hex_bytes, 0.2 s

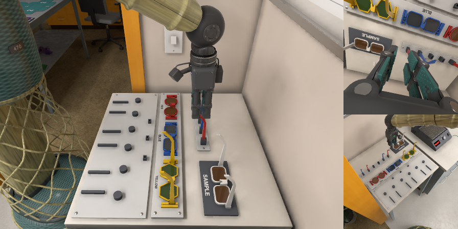R 81 408 518, 4 100 0, 2 0 100, 25. Base. Camera 592, 0 64 77, 100 0 0

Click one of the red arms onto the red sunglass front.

6F694D89B800800800C6D8008007FD
